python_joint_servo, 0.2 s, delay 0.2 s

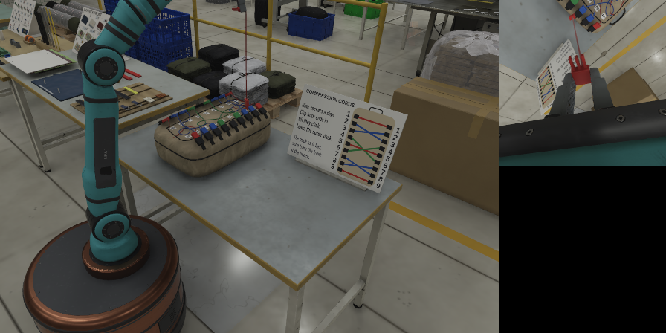R joints -7 5 53 0 108 17, 649 72 595, 23 2 -97, 16 99 6, 22. Camera 107 -1217 884, 34 76 -56, 91 -41 0
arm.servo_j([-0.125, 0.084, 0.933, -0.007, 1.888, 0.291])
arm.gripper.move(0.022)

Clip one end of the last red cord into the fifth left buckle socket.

arm.servo_j([-0.251, 0.037, 1.042, -0.005, 1.829, 0.666])
arm.gripper.move(0.000)
